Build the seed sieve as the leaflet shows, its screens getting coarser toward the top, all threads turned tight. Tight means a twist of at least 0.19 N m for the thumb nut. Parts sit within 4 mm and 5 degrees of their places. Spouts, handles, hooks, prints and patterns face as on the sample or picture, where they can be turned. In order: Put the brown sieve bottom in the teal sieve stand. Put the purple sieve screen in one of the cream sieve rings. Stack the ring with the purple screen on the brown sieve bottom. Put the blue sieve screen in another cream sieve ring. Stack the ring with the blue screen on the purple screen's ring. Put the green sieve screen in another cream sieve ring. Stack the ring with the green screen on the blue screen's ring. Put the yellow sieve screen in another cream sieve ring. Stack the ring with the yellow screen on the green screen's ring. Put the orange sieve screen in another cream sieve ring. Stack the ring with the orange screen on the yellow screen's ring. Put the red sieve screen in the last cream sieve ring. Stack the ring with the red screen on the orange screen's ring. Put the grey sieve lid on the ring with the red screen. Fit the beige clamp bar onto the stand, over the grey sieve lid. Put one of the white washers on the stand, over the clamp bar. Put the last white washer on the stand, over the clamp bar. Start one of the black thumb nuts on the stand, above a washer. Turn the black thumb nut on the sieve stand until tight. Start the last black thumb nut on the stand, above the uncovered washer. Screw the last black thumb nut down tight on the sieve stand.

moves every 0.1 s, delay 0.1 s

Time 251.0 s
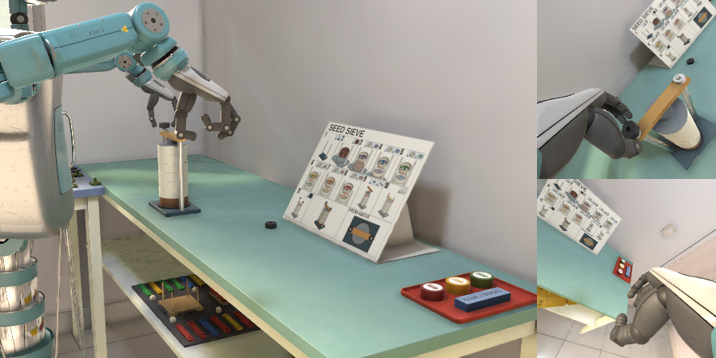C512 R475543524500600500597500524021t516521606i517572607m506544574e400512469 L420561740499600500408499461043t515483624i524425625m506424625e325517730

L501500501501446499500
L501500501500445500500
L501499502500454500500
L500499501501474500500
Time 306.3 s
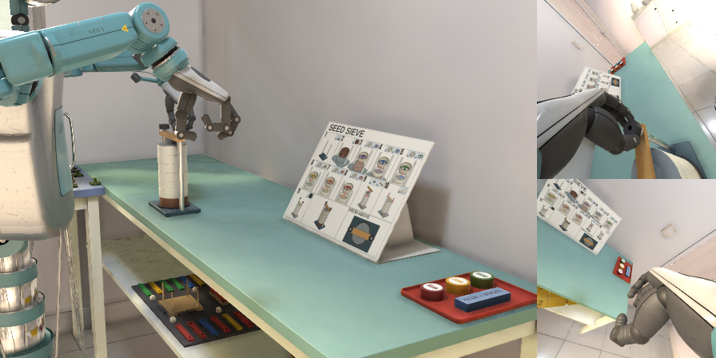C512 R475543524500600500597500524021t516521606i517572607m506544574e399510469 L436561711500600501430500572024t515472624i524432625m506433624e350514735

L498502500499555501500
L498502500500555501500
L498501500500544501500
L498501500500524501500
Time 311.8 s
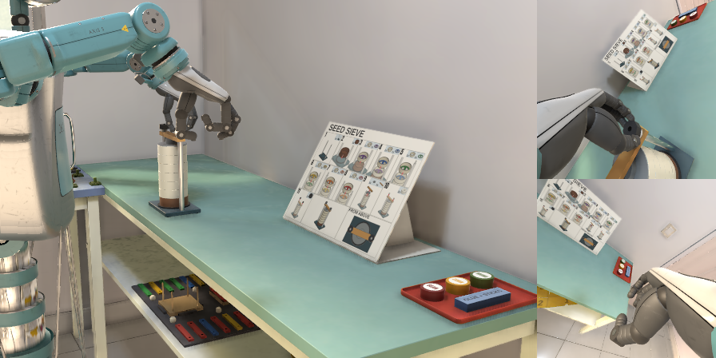C512 R475543524500600500597500524021t516521606i517572607m506544574e399510469 L436561711499600500400499498024t515473624i524434626m506433625e343515734

L499501499500548500500
L498501500500549500500
L498500500500550501500e532496502
L499500500500551501500
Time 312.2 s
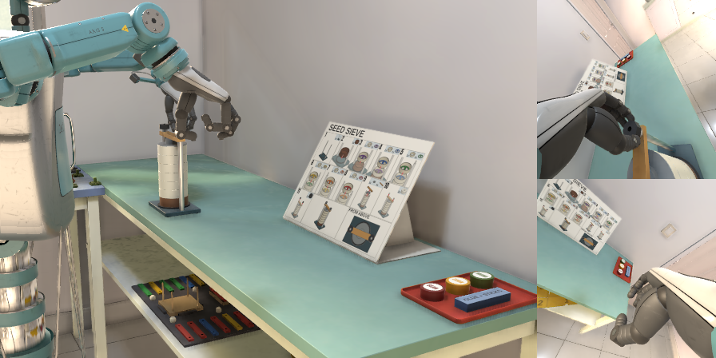C512 R475543524500600500597500524021t516521606i517572607m506544574e399510469 L436561711500600501427500569024t515473624i524434626m506433626e352514735

L499500500500551501500
L499501500500551501500
L499500500500551500500
L499500500500542500500
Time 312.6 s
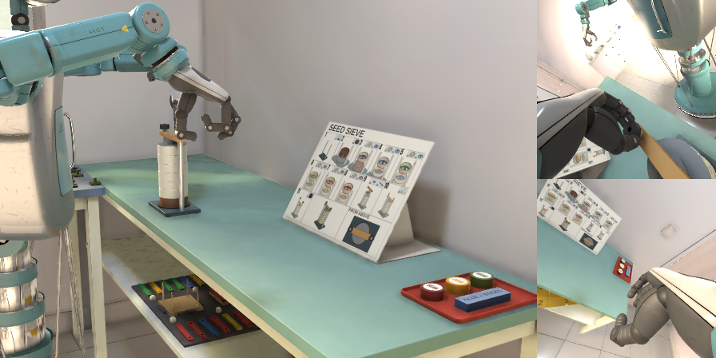C512 R475543524500600500597500524021t516521606i517572607m506544574e399510469 L436561711500600500492500600024t515473624i524434626m506433626e370514732

L499500500500522500500e520497495
hold
hold
hold
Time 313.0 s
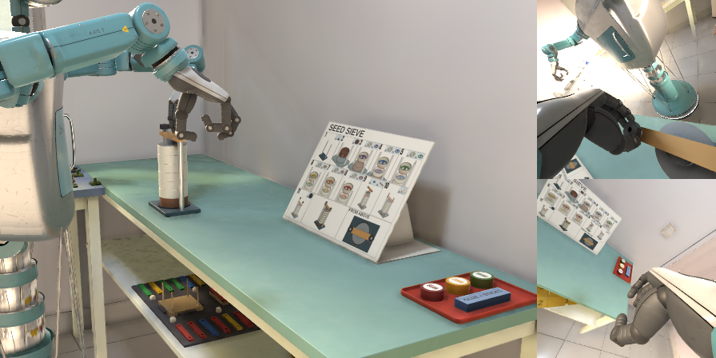C512 R475543524500600500597500525021t516521606i517572607m506544574e400511469 L436561711500600500521500598024t515474624i524435626m506434625e375514731

L499501500501500500500t502489497i499506498m500505498
Lt501496499i499502499m500502499
Lt500501500i500499500m500499500
L499501501500497500500t500501500
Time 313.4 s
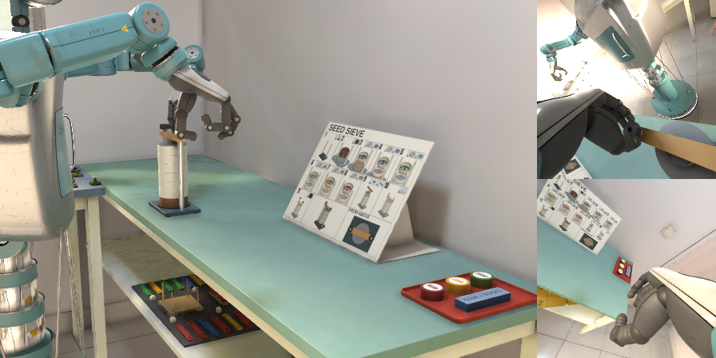C512 R475543524500600501597500524021t516521606i517572607m506544574e400511469 L436561711500600500522500598026t515475624i524434625m506434625e375513731

L499501500500486500500t500501500i500498500m500498500
L499501500500472500500t500502500i500498500m500497500
L500500499500457500500t501505500i500493500m500495500
L501500499500447500500t501509500i500491500m500492500
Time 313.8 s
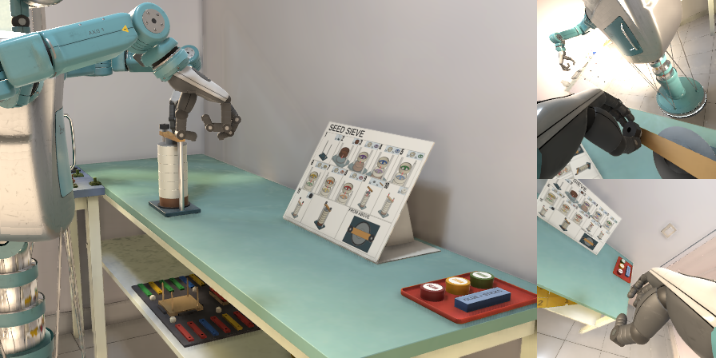C512 R475543524500600500597500525021t516521606i517572607m506544574e400511469 L436562711500600501494499600030t514477624i524432626m506431625e366514734

L502499499500443500500t501506500m500494500
L502499499499443499500t500503500e455498502
L502499499499447499500i500499500
L501499499500450499500t500499500
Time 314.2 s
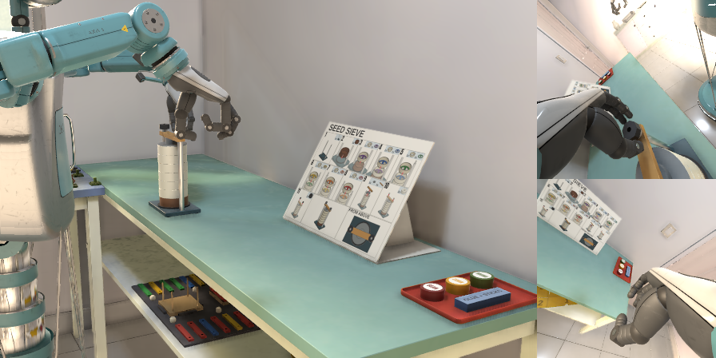C512 R475543524500600501597500525021t516521606i517572607m506544574e399510469 L437562711499600501424499565044t515483625i524424626m506424625e348514735

L501500499500452499500
L502500500500452499500
L501500501499452500500
L502499501499450499500
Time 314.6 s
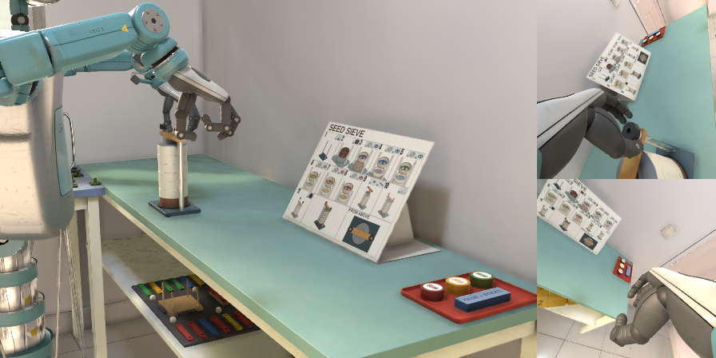C512 R475543524500600500597500524021t516521606i517572607m506544574e399510469 L437562710499600501400499502044t515483625i524424626m506424625e345514734

L502499501500447499500
L502499501500445500500e543496500
L501500501500443500500
L500500501501442500500e557494493
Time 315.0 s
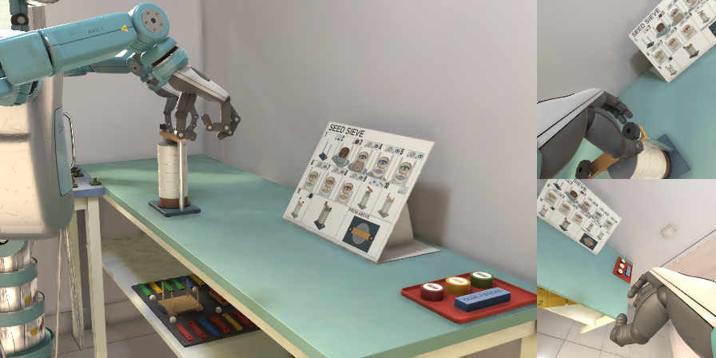C512 R475543524500600500597500524021t516521606i517572607m506544574e399510469 L437562711499600499420499440044t515483625i524424626m506424625e355514735

L500500501501446500500
L500499501501465501500
hold
hold
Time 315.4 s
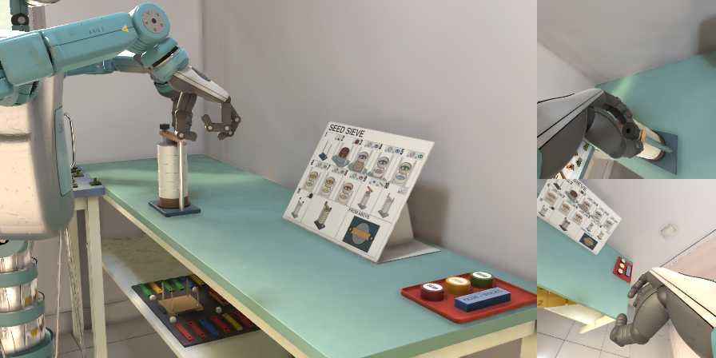C512 R475543524500600500597500524021t516521606i517572607m506544574e399510469 L437561711501600500478500403044t515482625i524424626m506424625e374512731

L500500500500500500500
hold
hold
L498499500t500495500i500506500m500505500
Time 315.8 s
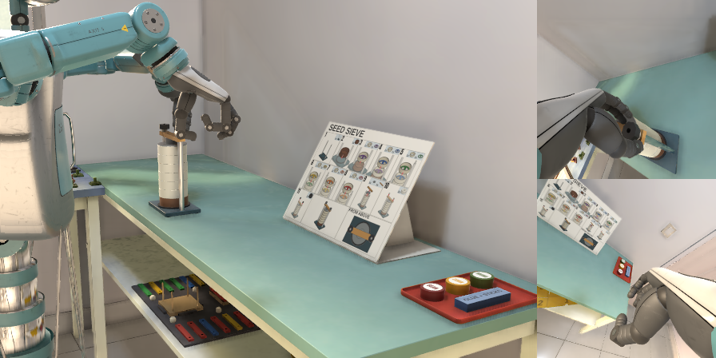C512 R475543524500600500597500525021t516521606i517572607m506544574e399510469 L437561711500600500480500402044t515482625i524424626m506424625e375512731

L496499500
Lt500495500m500505500
Lt500495500i500506500m500505500
L500501499t500496500i500506500m500505500
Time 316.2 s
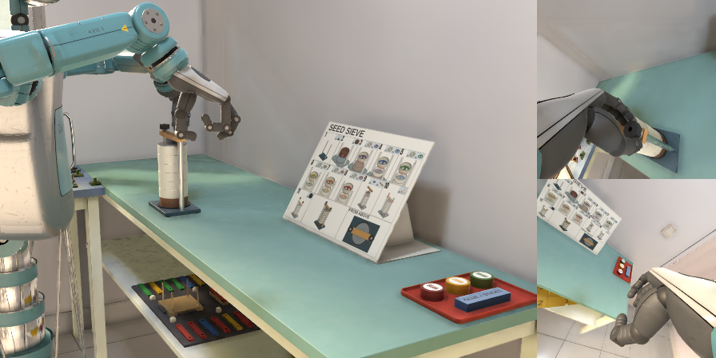C512 R475543524500600500597500525021t516521606i517572607m506544574e399510469 L436561711500600500480500402034t515478625i524429626m506429625e374512731

Lt500496500i500506500m500505500
Lt500495500i499501500m500503500
Lt500499500i499502500m500501500
Lt500495499i499505499m500503499
L500500500500501501500t500491498i499508498m500506498
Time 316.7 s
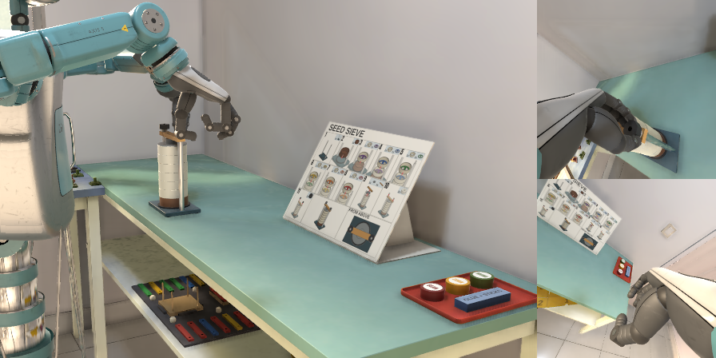C512 R475543524500600500597500524021t516521606i517572607m506544574e399510469 L436561711500600500480500402027t515474625i524432626m506432626e374512731

L500500500500506501500t501487496i499510497m500508497
L500500499500513500500
L499500499499529500500t501486496m500508497
L499500499499543500500
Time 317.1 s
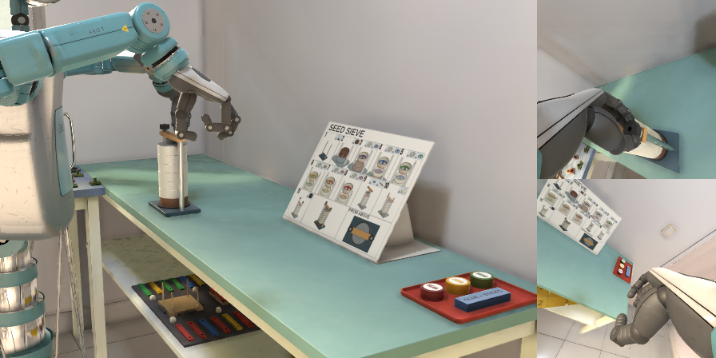C512 R475543524500600500597500525021t516521606i517572607m506544574e399510469 L436561711499600500459499409024t515473624i524434626m506433625e368513733

L499500499500551500500t501487497
L499500499500553500500i498509498
L499500499500554500500
L498500499499554499500
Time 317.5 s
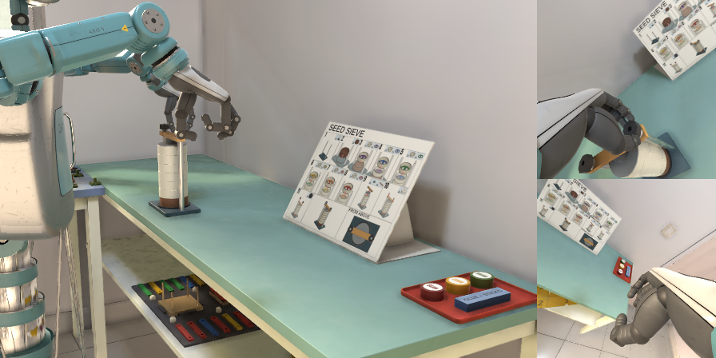C512 R475543524500600501597500525021t516521606i517572607m506544574e399510469 L436561711499600501408499460024t515473624i524434626m506433625e349514735

L498500499499552499500
L499500499499549500500
L499500500500548500500
L499500500500548500500
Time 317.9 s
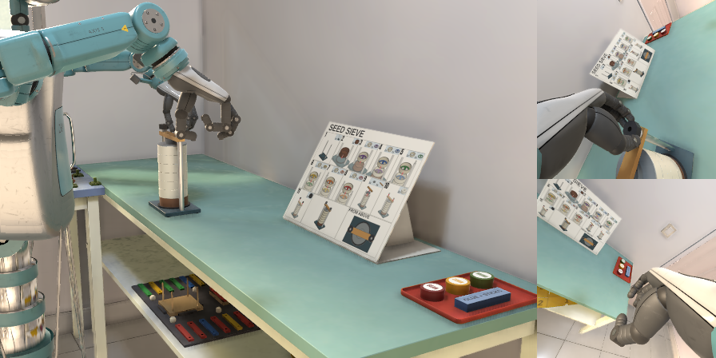C512 R475543524500600500597500524021t516521606i517572607m506544574e399510469 L436561711499600501405499530024t515473624i524434626m506433625e344515734

L498500500499550500500
L498500500499552500500e532497502
L499500500500553500500
L499500500500553500500
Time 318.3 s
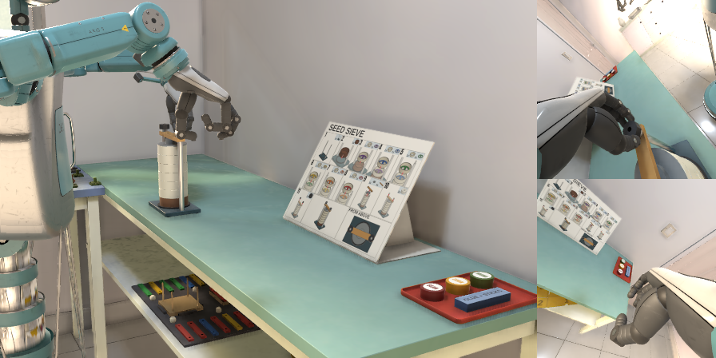C512 R475543524500600500597500524021t516521606i517572607m506544574e399510469 L436561711501600501449500586024t515473624i524434626m506433625e356514735

L498500500500553501500
L499500500500553501500e548497490
L499500500500540500500
L499500500500519500500
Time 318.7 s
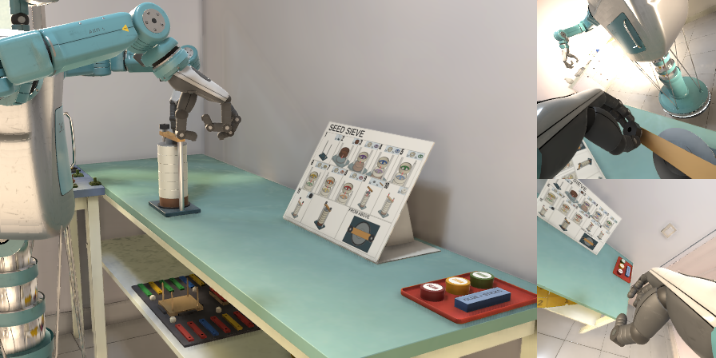C512 R475543524500600500597500524021t516521606i517572607m506544574e399510469 L436561711500600500512500599025t515474624i524434626m506434625e371514732

hold
hold
L499500500501500500500
hold
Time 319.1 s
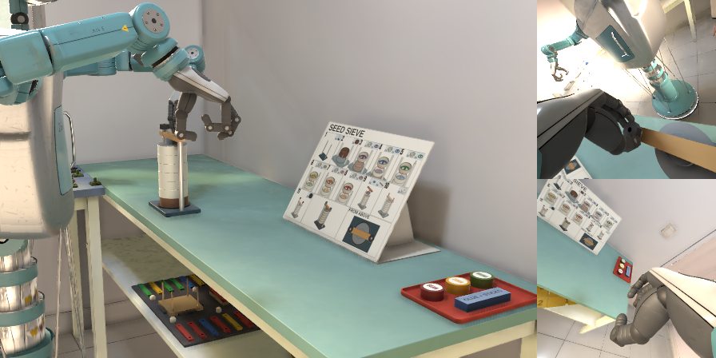C512 R475543524500600500597500525021t516521606i517572607m506544574e399510469 L436561711500600500522500598024t515474624i524435626m506434625e375513731

Lt501490498i500505499m500505499
Lt500497500i500502500m500501500
L499501500t500501500i500499500m500499500
Lt500501500i499498500m500499500
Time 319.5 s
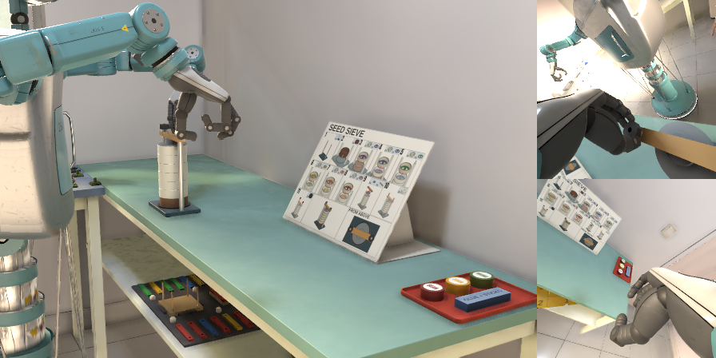C512 R475543524500600500597500525021t516521606i517572607m506544574e399510469 L436561711500600500522500598026t514475625i524434626m506434626e375513731

L499501501500496500500t500501500i499498500m500498500
L500501500500484500500t501502500i500497500m500497500
L500500499500470500500t501506500i500493500m500493500
L500500499500457500500t501508499i500491499m500492499
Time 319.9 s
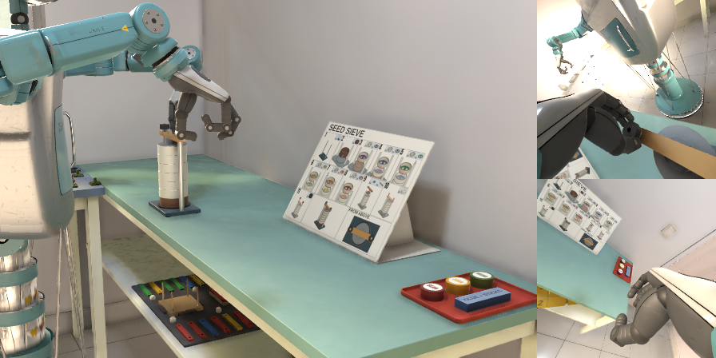C512 R475543524500600500597500525021t516521606i517572607m506544574e399510469 L436562711500600500507500600031t514477625i524432626m506431626e373514732

L501500499500448500500t500505500m500494500
L502499499500443500500t500502500i500497500
L502499499500443499500
L502499499500447499500t500499500
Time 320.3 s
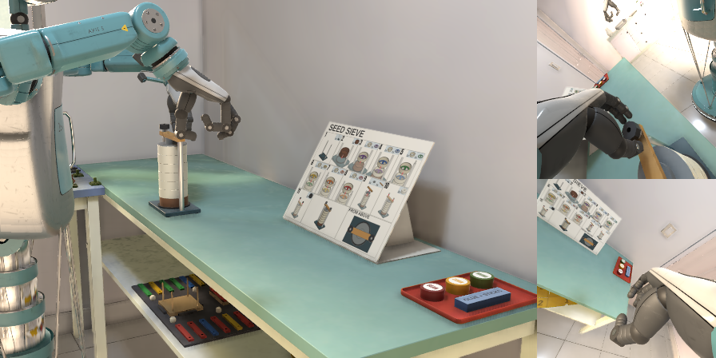C512 R475543524500600501597500525021t516521606i517572607m506544574e399510469 L436562710499600501437498578044t515483625i524424625m506424626e356514735

L501499499499451499500
L501499500499452499500
L501500500500452500500
L501500500500451500500
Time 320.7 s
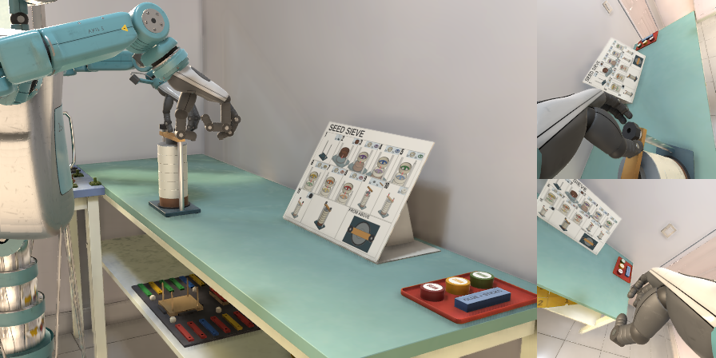C512 R475543524500600500597500524021t516521606i517572607m506544574e399510469 L437562710499600501400499509043t515482625i524424626m506424626e344514734

L502499501500450499500
L502499502500448499500e529497502
L502500502500445499500
L501499501500443499500e553494496
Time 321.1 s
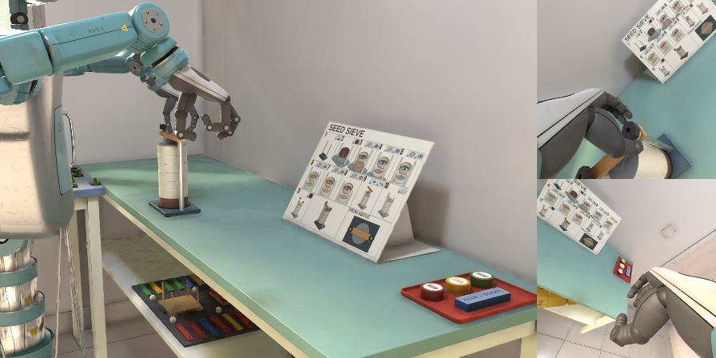C512 R475543524500600500597500524021t516521606i517572607m506544574e399510469 L437562711500600500421499439043t515482625i524424626m506424626e355513735

L500500501500442500500
L500499501501448501500
L500500500501468501500
hold
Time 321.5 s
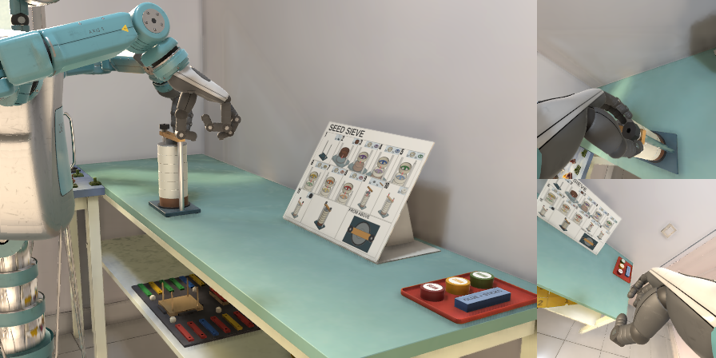C512 R475543524500600500597500524021t516521606i517572607m506544574e399510469 L437561711500600500476500403043t515482625i524424626m506424626e374512731

L500500500500498500500
L500500500
Lt500499500i500501500m500501500
L499500500t500495500i500506500m500506500
L496499501499499501500
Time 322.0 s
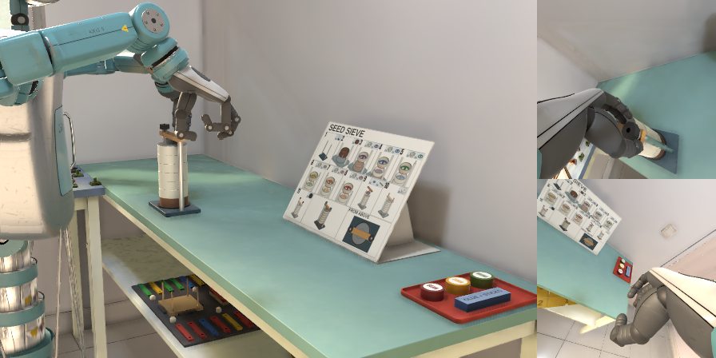C512 R475543524500600500597500525021t516521606i517572607m506544574e399510469 L437561711500600500478500402041t515481625i524426626m506425626e374512731

L496499501t500495500i500506500m500506500
Lt500495500i500506500m500506500
Lt500495500i500506500m500506500
Lt500495500i500504500m500506500
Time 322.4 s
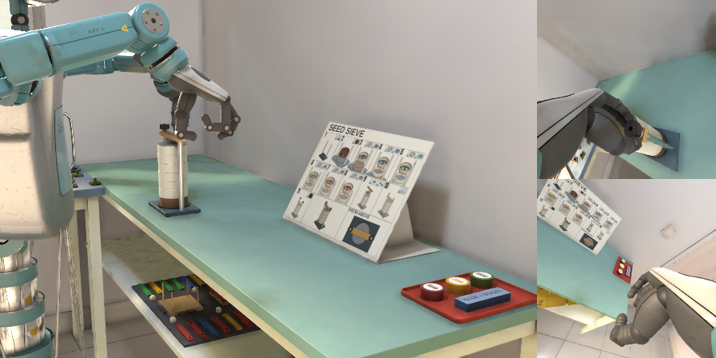C512 R475543524500600500597500524021t516521606i517572607m506544574e399510469 L436561711499600499479499402028t515475625i524432626m506433626e374512732

Lt500498500i500501500m500501500
Lt500495499i500505499m500502499
L500501499500504500500t501490498i499507498m500504498
L500501500500509500500t501486496i499509497m500507497
L499501500500522500500
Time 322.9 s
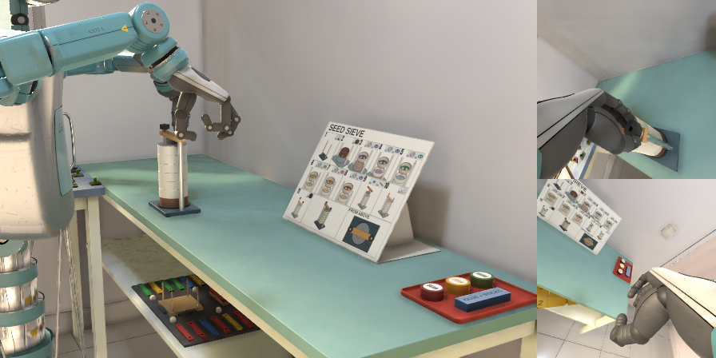C512 R475543524500600500597500524021t516521606i517572607m506544574e399510469 L436561711499600499477499403026t515474625i524433626m506434626e373512732

L500500499500538500500t502486496i499510497m500508497
L499500499500549500500i499510498m500507498
L499500499500553500500t502487497
L499500499500553500500
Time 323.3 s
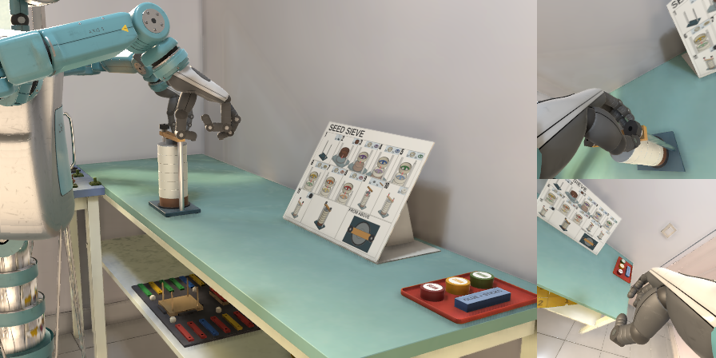C512 R475543524500600500597500525021t516521606i517572607m506544574e399510469 L436561711499600500428499431024t515473624i525433626m506434625e355514735

L499501499499553500500
L499501499499552500500
L499500499499550500500
L498501499499548500500
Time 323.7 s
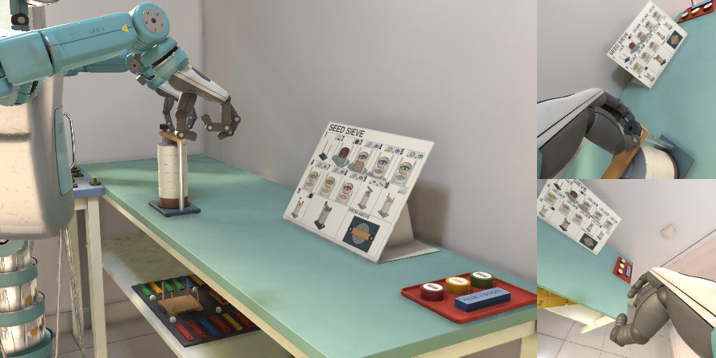C512 R475543524500600501597500524021t516521606i517572607m506544574e399510469 L436561711499600501400499499024t514473624i525433626m506434626e343514734

L498501500499548500500
L499501500499548500500
L499501500499550501500e530497502
L498501500500552501500
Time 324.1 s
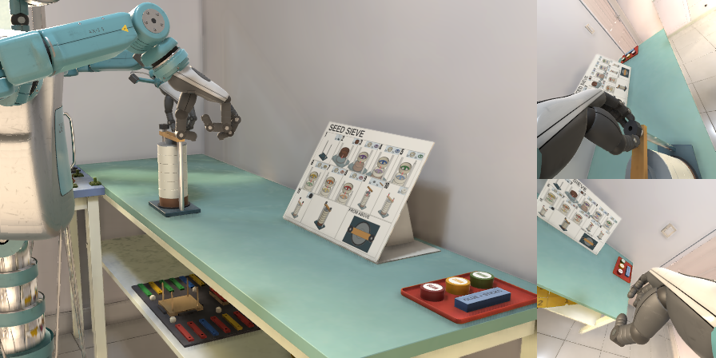C512 R475543524500600500597500524021t516521606i517572607m506544574e399510469 L436561711500600501417500556024t514473624i525433626m506434626e347515734

L498500500500553501500
L498501500500553501500e547498496
L498501501500553501500t504487497i498511497m500508497
L498500501501547501500
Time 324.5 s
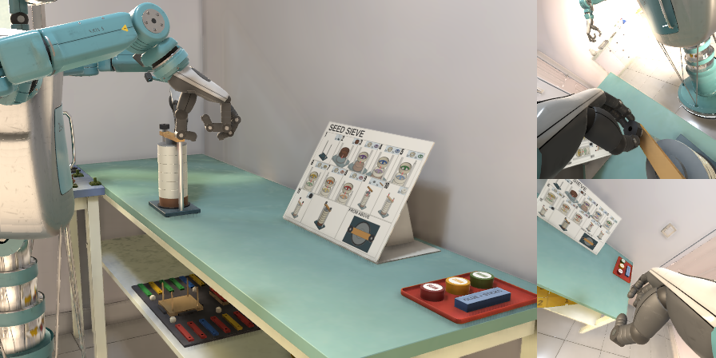C512 R475543524500600500597500525021t516521606i517572607m506544574e400511469 L436562711501600500487500599024t514473624i525434626m506434626e368513733

L498500501500528501500
L498500501500510501500
hold
hold
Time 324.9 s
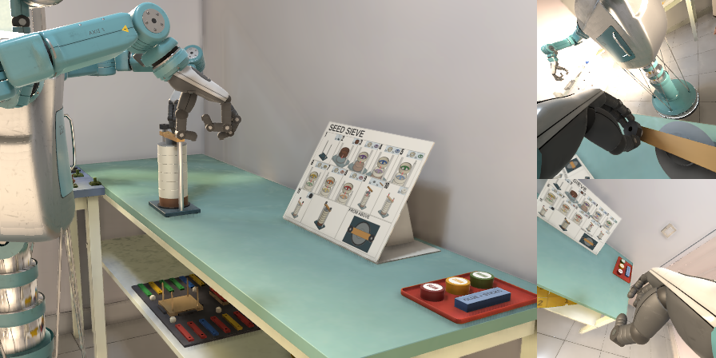C512 R475543524500600500597500525021t516521606i517572607m506544574e400511469 L436561711501600500521500598024t515473624i525434626m506435626e375513731

L498501502t504488497i498509498m500507498
Lt502494499i499504499m500503499
Lt500501500i500499500m500499500
L498501501501497501500
L498501501501486501500t500502500i500499500m500498500
L499501500500472500500t501502500i500498500m500498500
